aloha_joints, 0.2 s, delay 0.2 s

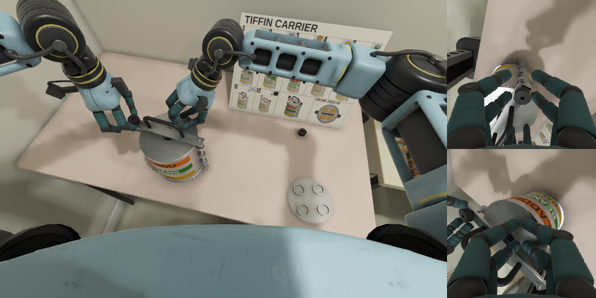R joints 82 17 -85 95 -82 65 -30, 406 111 174, -12 51 -85, 21 -83 -52, 3, tips 19 -10 131, 19 9 131, -19 8 131, -19 -10 132. L joints 112 68 -109 125 -82 87 64, 391 245 193, 0 0 -100, 99 15 0, 28, tips 19 22 131, 19 -22 131, -19 -22 131, -19 22 131. Torso joints 675. Base. Head 0 63. Camera 115 0 575, 45 0 -89, 0 -100 0
[1.963, 1.182, -1.896, 2.176, -1.431, 1.516, 1.119, 0.25, 0.019, 0.022, 0.131, 0.019, -0.022, 0.131, -0.019, -0.022, 0.131, -0.019, 0.022, 0.131, 1.435, 0.303, -1.487, 1.660, -1.437, 1.136, -0.516, 0.02, 0.019, -0.010, 0.131, 0.019, 0.009, 0.131, -0.019, 0.008, 0.131, -0.019, -0.010, 0.132, 0.675, 0.000, 0.000, 0.000, 0.000, 1.098]

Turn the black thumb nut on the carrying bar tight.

[1.955, 1.186, -1.883, 2.202, -1.427, 1.525, 1.656, 0.14, 0.019, 0.017, 0.130, 0.019, -0.015, 0.130, -0.019, -0.014, 0.130, -0.019, 0.016, 0.130, 1.428, 0.298, -1.495, 1.653, -1.444, 1.130, -0.518, 0.12, 0.019, -0.010, 0.131, 0.019, 0.019, 0.134, -0.019, 0.022, 0.135, -0.019, -0.010, 0.131, 0.675, 0.000, 0.000, 0.000, -0.001, 1.095]
